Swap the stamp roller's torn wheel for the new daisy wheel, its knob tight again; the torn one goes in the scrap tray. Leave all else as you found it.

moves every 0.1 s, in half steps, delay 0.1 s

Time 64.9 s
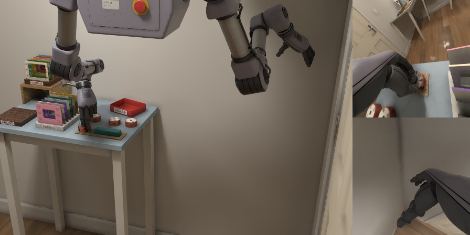C523 R615616672499588548598510483096t515488623i526605624m505606625r484606622l460602603e560610587 L403689677500600499472501596031t515476624i523430625m505429625r489460566l473462560e402613629

Lt500494499
Lt500496499i500502500m500502500r500500497l500500497
Lt501499499i500501500m500499500r500500497
L501502498t501500500r500499498l500499498
L501498498i500499500m500498500
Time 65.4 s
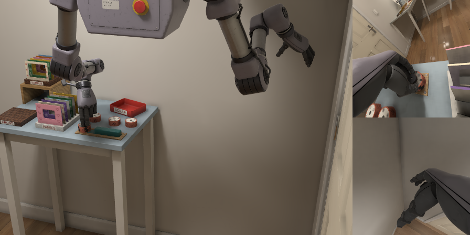C523 R615616672499588548598510483096t515488623i526605624m505606625r484606622l460602603e560610587 L403689678500600499472501596027t514474624i522431625m505432624r489460562l473462557e402613629

L501496498r500500501
Li500500501l500500501
Lt500503500i500499500m500499500r500501505l500501504
Li500499500m500499501
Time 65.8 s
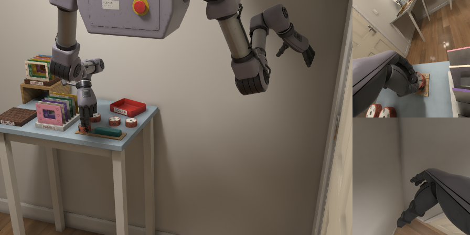C523 R615616672499588548598510483096t515488623i526605624m505606625r484606622l460602603e560610587 L403689677500600499471500596029t515474624i523430625m505430625r489459562l473462556e402613628

Lr500500503
hold
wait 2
L501502503t500499500i500501500m500502500
Lt500495500i500505500m500506500
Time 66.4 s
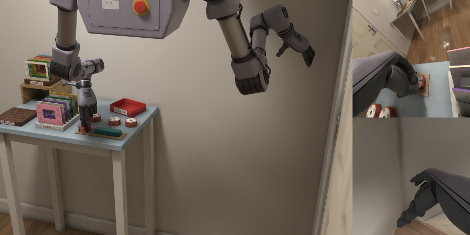C523 R615616672499588548598510483096t515488623i526605624m505606625r484606622l460602603e560610587 L403689677500600500471500596033t515477624i523429625m505429625r489460566l473462559e402613628

Lt500492500i499508500m500509500
Lt500489500i499510500m500505500
Lt500496500i500499500m500506500
Lt501494498i500504498m500504498
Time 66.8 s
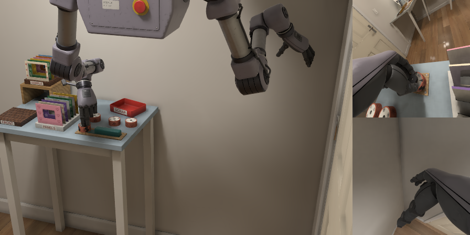C523 R615616672499588548598510483096t515488623i526605624m505606625r484606622l460602603e560610587 L403689678500600500471500596021t515471625i522435626m505436626r489460566l473462559e402613629

Lt503478491i499513495m500512494r500500497l500500498
Lt505463482i498521492m500519490
L500500500500498500500t504468486i499518494m500516492r500500497l500500497
L500500500500484500500t503473489i499516495m500514494r500500497
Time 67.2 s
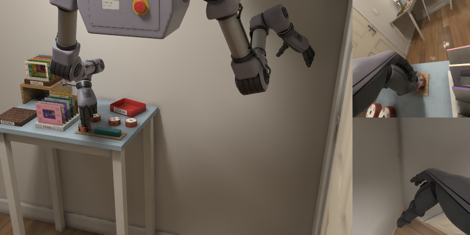C523 R615616672499588548598510483096t515488623i526605624m505606625r484606622l460602603e560610587 L403689678500600500471500596017t515469623i522436625m505438625r489460564l473462558e402613629

L500500500500468500500r500500497l500500498
L498502499502450501500t505471487i499517494m500515493r500500497l500500498
L498502499503434499500t507466484i498518493m500517491r500500497l500500498
L498502499501424498500t510462481i498519492m500520490l500499498
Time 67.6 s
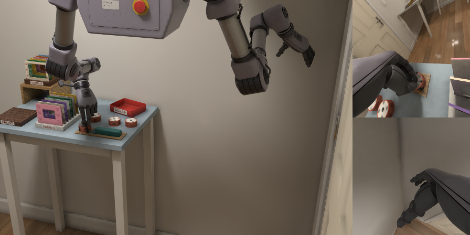C523 R615616672499588548598510484096t515488623i526605624m505606625r484606622l460602603e560610587 L403689678499600500452500588017t511469623i522437625m505438625r489460560l473462555e398612627

L500502500501418498500t513460480i498519493r500499497l500499498
L500500500500418500500m500521490l500499498
L500500500500428500500t514461480l500499498
L500502500501454498500i498521491m500519490r500499499
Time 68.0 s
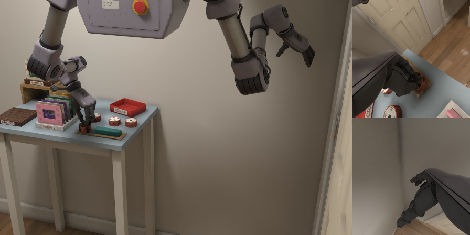C523 R615616672499588548598510484096t515488623i526605624m505606625r484606622l460602603e560610587 L403689677499600500414500550016t512469623i522437625m505439625r488459557l473461553e384610619

L500502500501482498500
hold
hold
Lt504461480i498523491m500516492r500499500l500499499
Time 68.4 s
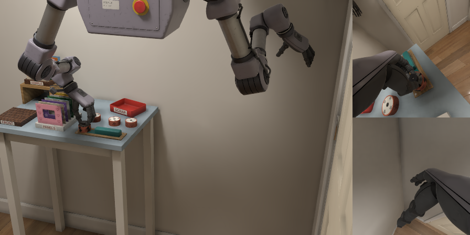C523 R615616672499588548598510483096t515488623i526605624m505606625r484606622l460602603e560610587 L403689678500600499405500531016t518469624i522436625m505440624r488458556l472461551e380608616

hold
hold
L499502497502486501500
L499502497502474501500
L499502497500466500500
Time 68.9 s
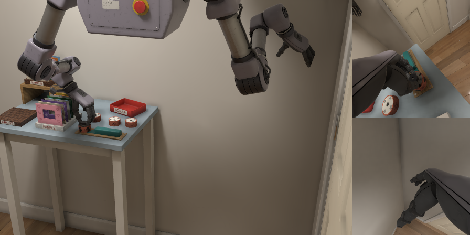C523 R615616672499588548598510483096t515488623i526605624m505606625r484606622l460602603e560610587 L403689678500600500404500528016t517469624i522436625m505440624r488457556l472460550e379608615

L501502498500468500500
L501502498500478500500t504461480
hold
hold
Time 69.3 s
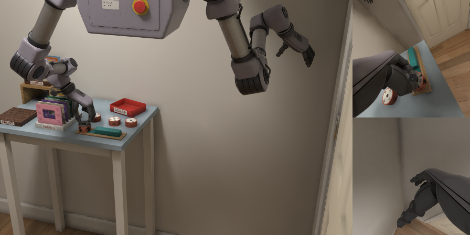C523 R615616672499588548598510484096t515488623i526605624m505606625r484606622l460602603e560610587 L403689677500600500400500508016t516469624i522436625m505440625r488457556l472460550e375606610

hold
hold
L500500500500478500500t504467485i499518493m500514493
L500498500500454500500t503472489i499516495m500511495
L500498500502424501500t503476491i499514496m500510496
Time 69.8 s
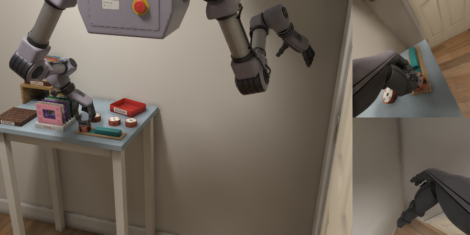C523 R615616672499588548598510483096t515488623i526605624m505606625r484606622l460602603e560610587 L403689678500600500400500502016t515469623i522436625m505439625r488457556l472460550e374606609

L500500500502400501500t503479492i499512496m500509496
L499500497502388501500t503480493m500508496
L501498498503390499500t503482494i499511496m500507496
L503498499503392499500t502483495i499510497m500507497
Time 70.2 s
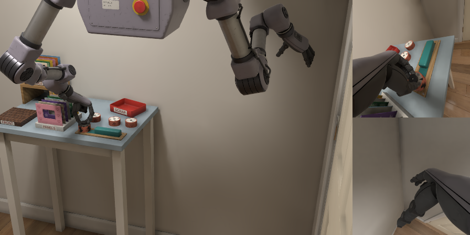C523 R615616672499588548598510484096t515488623i526605624m505606625r484606622l460602603e560610587 L403689677499600499418499442017t515469624i522436625m505439625r488457556l472460550e371604594

L503498499502396501500t503484495
L503500499502400501500m500506498
L504500500503400502500
L504500500501402503500
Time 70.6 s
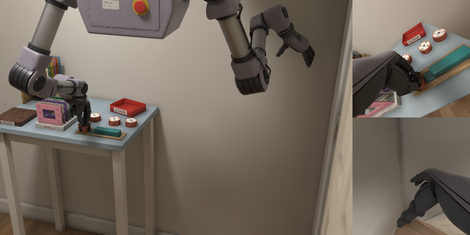C523 R615616672499588548598510483096t515488623i526605624m505606625r484606622l460602603e560610587 L403689677501600499479499402018t515470624i522436625m505438625r488457556l472460550e386609580

L504498500501394503500t502485495
L503498502501386503500i499509497
L503500502501380503500
L503500502501380503500
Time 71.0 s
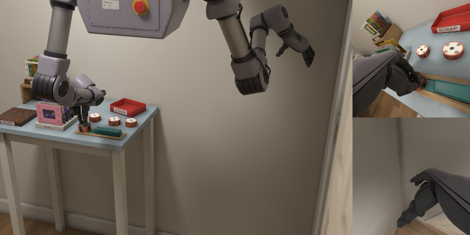C523 R615616672499588548598510483096t515488623i526605624m505606625r484606622l460602603e560610587 L403689677501600499551499414018t514470624i522436625m505438625r488457556l472460550e404614579

L503498502501380503500
L503498502499382502500
L502498504499380502500
L502498504499380502500
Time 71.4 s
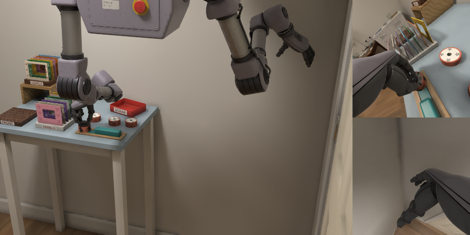C523 R615616672499588548598510483096t515488623i526605624m505606625r484606622l460602603e560610587 L404689677501600500598499481018t514470623i522436625m505438625r488457556l472460550e418619593

L502498504499378502500
L502498504497384501500
L501498503497400501500
L501496503498422499500t503489497i499507498m500505498
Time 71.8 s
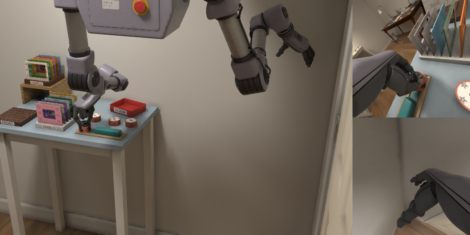C523 R615616672499588548598510483096t515488623i526605624m505606625r484606622l460602603e560610587 L404689677500600501580500560018t514470623i522436625m505438625r488457556l472460550e420618614

L499498502498456499500t501496499i500502499m500502499
L498498503498488499500t499500500i500499500m500499500
L499498502500514500500t499500500
L499498502500534500500t500501500i500499500m500499500
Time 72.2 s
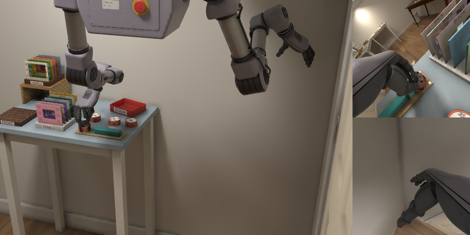C523 R615616672499588548598510483096t515488623i526605624m505606625r484606622l460602603e560610587 L404689678500600500554500584020t514471624i522435625m505437625r488457556l472460550e417617622

L501500498500568500500m500499500
L502500501500598500500t500503500i500497500m500497500
L504502498500614500500t500506500i501494500m500492500r500501503l500501503
L501500498500620500500i501494500m500491500r500502506l501502505
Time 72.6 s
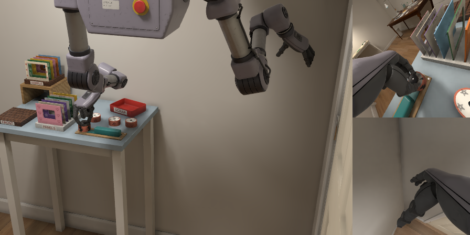C523 R615616672499588548598510483096t515488623i526605624m505606625r484606622l460602603e560610587 L404688678500600500585500553024t514473624i522432625m505435625r488457556l472460550e420618613

L499500497502622501500t501503500i500497500r500503507l501503506
L499500497502622501500i500501500m500499500r500501505l500501505
L501500498503618499500r500500504l500500504
L500500500503622499500i500501500
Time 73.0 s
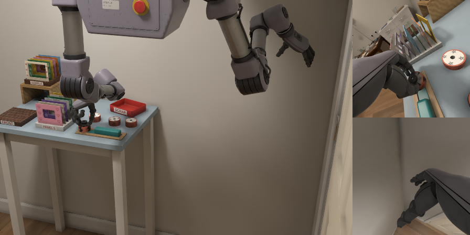C523 R615616672499588548598510483096t515488623i526605624m505606625r484606622l460602603e560610587 L404689677500600499596500472035t515477624i523428625m505427625r489460563l473463557e418618592

L499500497501622498500m500501500r500500502
L499498497501620498500
L498498499501614498500
L497498501501610498500
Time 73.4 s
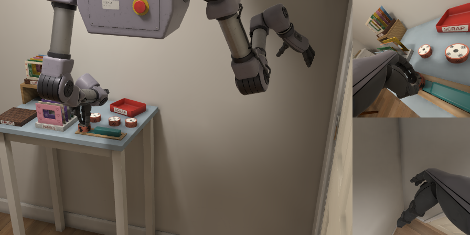C523 R615616672499588548598510484096t515488623i526605624m505606625r484606622l460602603e560610587 L404689677500600499542499409034t515478624i523429625m505429625r489460566l473462559e403614579

L497498501501606498500
L497498501502602497500
L498498499499602497500
L499498502499600497500
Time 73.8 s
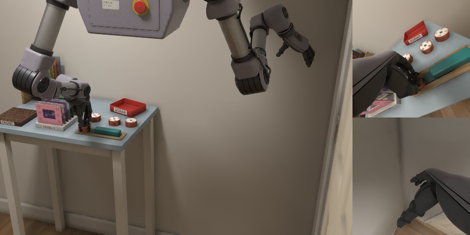C523 R615616672499588548598510484096t515488623i526605624m505606625r484606622l460602603e560610587 L404689677499600500467499405034t515478624i523429625m505429625r489460566l473462559e384609581

L501498503499604497500
L499498502499612497500
L499498502498618496500
L501498503497618498500
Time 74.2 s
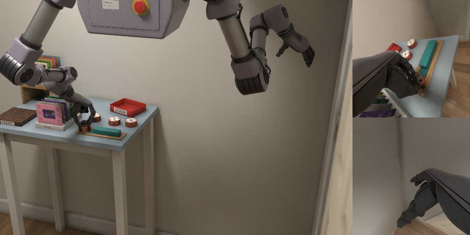C523 R615616672499588548598510483096t515488623i526605624m505606625r484606622l460602603e560610587 L403689677498600501412499453034t515478624i523429625m505429625r489460566l473462559e371604596

L502496504497620498500i500501500m500502500
L503498502497620498500t500499500i500500501m500501500
L501498503498620499500t500494499i500502500m500503499r500500498l500500499
L502498501497620501500t500500501i500501500m500501500r500501500l500500501
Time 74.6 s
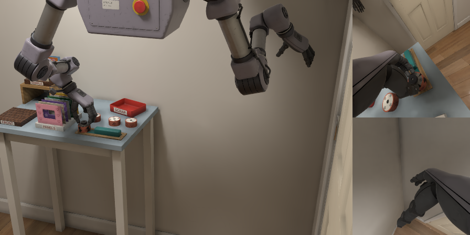C523 R615616672499588548598510483096t515488623i526605624m505606625r484606622l460602603e560610587 L403689677499600501406499535033t515477624i523429625m505430625r489460566l473462559e380608615

L502498501496618502500t500498501i500504500m500503501l500500501
L504498500496592502500t500496501i499507500m500506501r500500501
L503498499497562501500t500491500i499510500m500506500
L500498500497532501500t500494500i499506500m500506500
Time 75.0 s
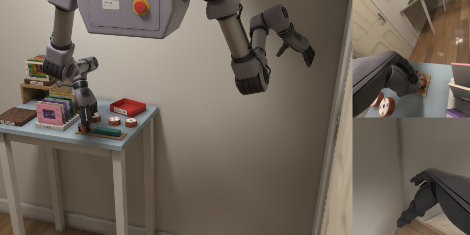C523 R615616672499588548598510483096t515488623i526605624m505606625r484606622l460602603e560610587 L403689678500600501458499591026t515474625i522433626m505434626r489460566l473462560e398613627

L500498500499512502500t500498499i500502499m500502499
L500500500t501491497i500505498m500504498r500500499l500500498
Lt501485495i499508497m500506497r500500497
Lt501487496i499507498m500504498l500500497
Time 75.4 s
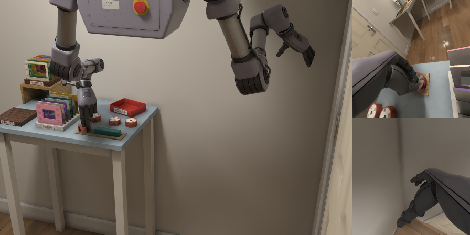C523 R615616672499588548598510483096t515488623i526605624m505606625r484606622l460602603e560610587 L403689677500600500472500596020t515472625i522436626m505438625r489460566l473462559e402613628

Lr500500497
Lt501489497r500500497l500500498
Ll500500498
L500500500500496500500r500500497l500500498
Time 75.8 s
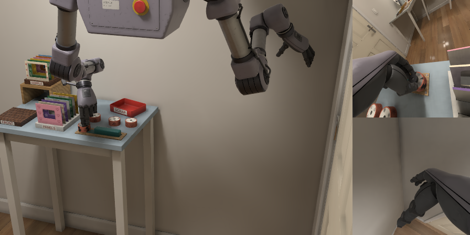C523 R615616672499588548598510483096t515488623i526605624m505606625r484606622l460602603e560610587 L403689678500600500472500596019t515471624i522436626m505438625r489460562l473462556e402613628

L500500500500478500500
L498500499500456500500r500499497l500499498
L496498500500424500500t502488497i499508498m500505498l500499498
L498498499500400500500t502486496i499509497m500506498r500499498l500499498
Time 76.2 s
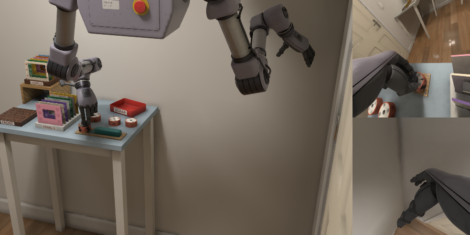C523 R615616672499588548598510483096t515488623i526605624m505606625r484606622l460602603e560610587 L404689678500600500457500590019t514471624i522436626m505438625r489460559l473462554e398613627

L498498499500386500500t503484496i499510497m500507498r500499498l500499498
L499500497501384498500t503483495m500507497
L499498497501382498500r500499499l500499499
L499498497501382498500
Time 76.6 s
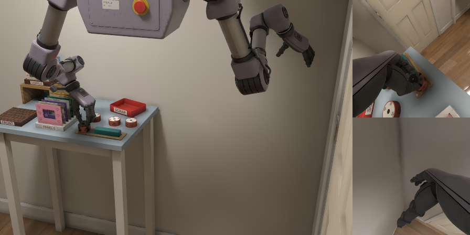C523 R615616672499588548598510484096t515488623i526605624m505606625r484606622l460602603e560610587 L403689677499600500407499536018t515471624i522436625m505439625r488458556l472460552e381609616

L501500498503382499500
L502500497503382499500
L502500497504386498500
L504498498503390499500
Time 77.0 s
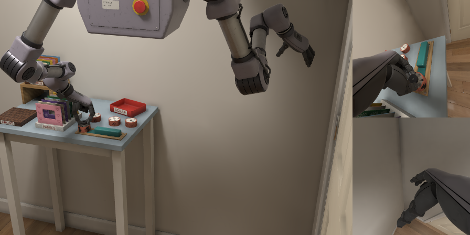C523 R615616672499588548598510484096t515488623i526605624m505606625r484606622l460602603e560610587 L403689677499600499411498455018t515471624i522436625m505439625r488458556l472460551e371604598

L504498498503394499500
L504500498503398499500
L504500500502402501500
L504500500501400503500
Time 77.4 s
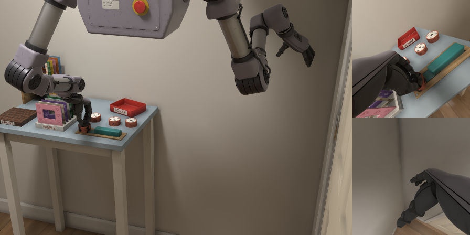C523 R615616672499588548598510484096t515488623i526605624m505606625r484606622l460602603e560610587 L403688677501600499465499406018t514470624i522436625m505439625r488458556l472460551e382608582

L504500500501396503500
L506500501503392502500
L506500501502384504500
L505500503501382503500
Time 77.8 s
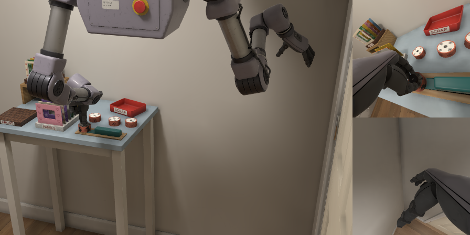C523 R615616672499588548598510483096t515488623i526605624m505606625r484606622l460602603e560610587 L403688677501600499537499407018t514470624i522436625m505438625r488458556l472460551e401613578

L503498502499382502500
L503498502499382502500
L502500501499384502500
L502500501499384502500
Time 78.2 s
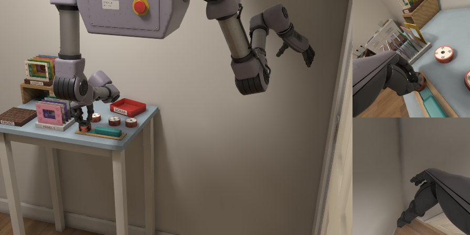C523 R615616672499588548598510483096t515488623i526605624m505606625r484606622l460602603e560610587 L404688677501600500594499465018t514470624i522436625m505438625r488458556l472460551e416618590

L501498503499384502500
L500498504499380502500
L498498503497388501500t504484495i499510497m500506498
L499498502497402501500
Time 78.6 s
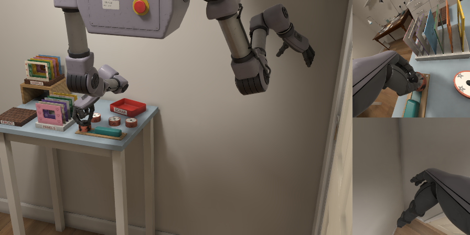C523 R615616672499588548598510483096t515488623i526605624m505606625r484606622l460602603e560610587 L404689678500600501589499546018t514470624i522436625m505438624r488458556l472460551e421619610

L499498502497424501500t503488497i499507498m500504499
L499498502498460499500t500497499i500502499m500501499
L499498502498492499500t499500500i500499500m500499500
L502498501500516500500t499501500
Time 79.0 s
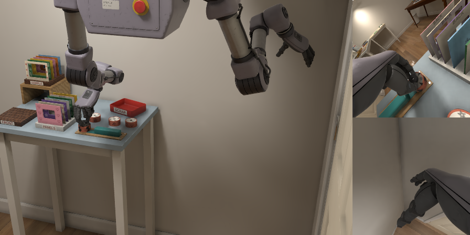C523 R615616672499588548598510483096t515488623i526605624m505606625r484606622l460602603e560610587 L404688678500600500553500584019t515471624i522435625m505438625r488458556l472460551e417617622

L502500501500536500500m500499500
L501500498500570500500t500501500i500499500m500499500
L501500498500602500500t500503500i500497500m500496500
L502502497500618500500t500506500i501493500m500493500r500501503l500501503
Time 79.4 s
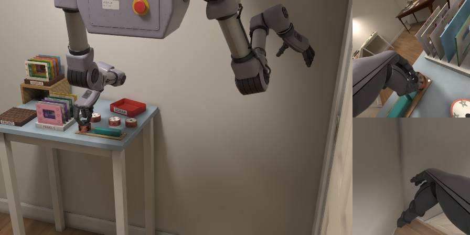C523 R615616672499588548598510483096t515488623i526605624m505606625r484606622l460602603e560610587 L404688678500600500574500568022t514472624i522434626m505436625r488458556l472460551e419618617

L501502498500620500500r500501505l500501504
L500500500502620501500i500497499m500496500r500501506l500501504
L501500498502620501500t501501500i500500499r500501506l500501504
L499500497503620499500i500501500r500501505l500501504
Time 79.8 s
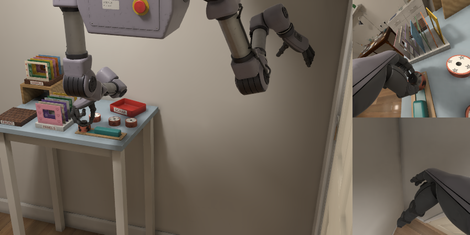C523 R615616672499588548598510483096t515488623i526605624m505606625r484606622l460602603e560610587 L404688678500600499599500490034t514478624i523427625m505430625r488459560l473461555e419619597

L499498497501620498500l500501503
L499498497501618498500
L498500499503618499500r500500501
L497500498503616499500l500500501
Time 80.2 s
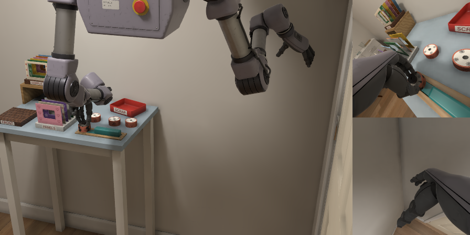C523 R615616672499588548598510484096t515488623i526605624m505606625r484606622l460602603e560610587 L404688677500600499558499419035t515478624i523428625m505429625r489460565l473462559e407615581

L497498498501608498500
L500498500499600497500
L499498502499602497500
L497498501499602497500
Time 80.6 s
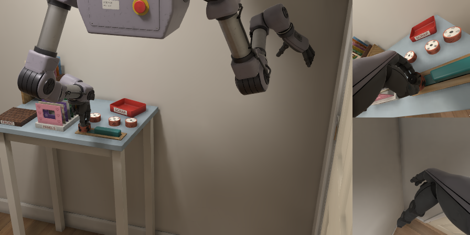C523 R615616672499588548598510484096t515488623i526605624m505606625r484606622l460602603e560610587 L404688677499600499484499401035t515478624i523428625m505429625r489460566l473462560e389610579

L499498502499602497500
L500498500499606497500
L499498502498612496500
L499498502498616496500
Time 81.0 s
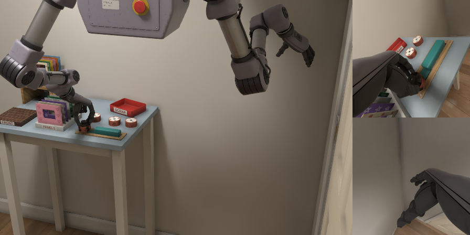C523 R615616672499588548598510483096t515488623i526605624m505606625r484606622l460602603e560610587 L403689677498600500422499438035t515478624i523428625m505429625r489460566l473462560e373604592

L502496504498618496500
L502496501497620498500t500498500i500502500m500501500
L502498501497622498500t500496500
L501498503497622501500t500492498i500504499m500503499r500500498l500500498
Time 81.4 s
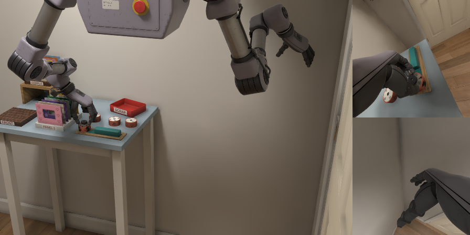C523 R615616672499588548598510483096t515488623i526605624m505606625r484606622l460602603e560610587 L403689677499600501401499516034t515478624i523429625m505429625r489460566l473462560e376607611

L502498501497618501500t500498500i500502500m500502500r500501500l500501500
L503498502497612501500t500498500m500501500r500501500
L503498502497590501500t500494499i500503500m500502500r500500499l500500499
L503498499496560502500t501487496i499507498m500506498r500500497l500500497
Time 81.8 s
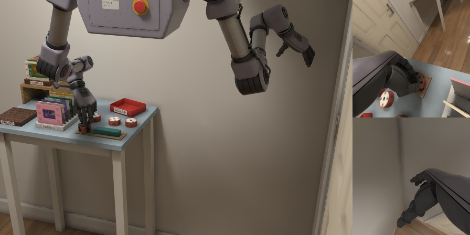C523 R615616672499588548598510483096t515488623i526605624m505606625r484606622l460602603e560610587 L403688678501600502446499584027t515473624i522432625m505431625r489460566l473463559e394612626

L499498497496530502500t501485496i499508498m500507498r500500497
Li499509498m500506498r500500497l500500498
L500500500t500491498i499507498m500503499r500500497l500500498
Lt500494499i500506499m500502500r500500497l500500498
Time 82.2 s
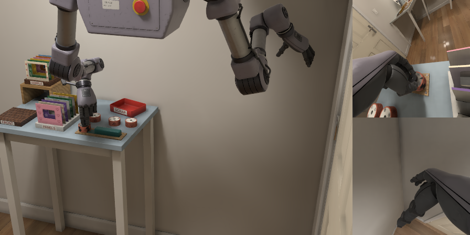C523 R615616672499588548598510483096t515488623i526605624m505606625r484606622l460602603e560610587 L403688678500600500471500596019t516468623i522433625m505435624r489460562l473463556e402613628

Lr500499497l500500498
Lt500491498i500506499m500503500r500499497l500499498
Li499507498m500504499l500499498
hold
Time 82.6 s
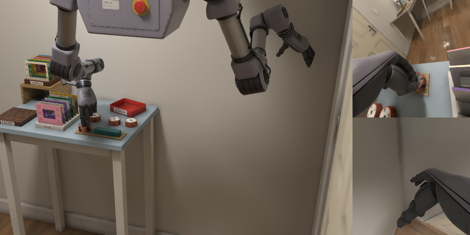C523 R615616672499588548598510483096t515488623i526605624m505606625r484606622l460602603e560610587 L403688678500600500471500596020t515469624i522434625m505435625r488459558l473462554e402613628

L500500500500496500500t501490498r500499499l500499498
L500500500500478500500
L500500500502454501500
L498500499502420501500t501489497r500499499l500499499
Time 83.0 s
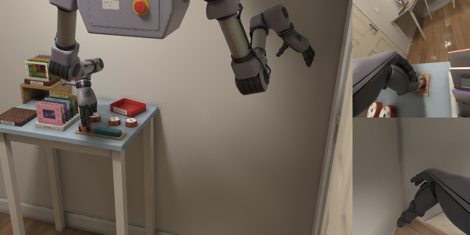C523 R615616672499588548598510483096t515488623i526605624m505606625r484606622l460602603e560610587 L403688678500600500465500594020t515470624i522434625m505435625r488458557l473461552e400613628

L499500497500396500500m500504499
L499500497501386498500t502487496i499507499m500505499r500499499l500499500
L501500498501384498500t502485495i499508498m500506498
L501500498501384498500t503484495m500507498
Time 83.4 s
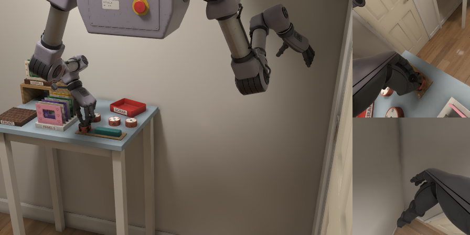C523 R615616672499588548598510484096t515488623i526605624m505606625r484606622l460602603e560610587 L403688678498600500415499552020t514469624i522435625m505435625r488457556l472460551e384610620

L501500498502382497500t503483495i499509498
L502500497504380498500m500508497
L502500497503382499500
L503500499503388499500
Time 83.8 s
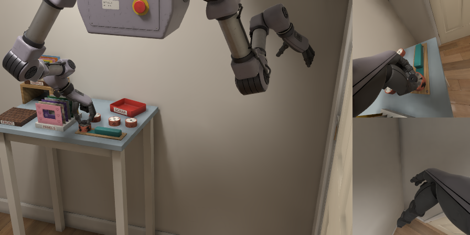C523 R615616672499588548598510484096t515488623i526605624m505606625r484606622l460602603e560610587 L403688677499600499404499472019t515469624i522435626m505435625r488457555l472460551e371604602

L503500499503392499500
L503500499503394499500
L503500499503396502500
L502500501502398504500
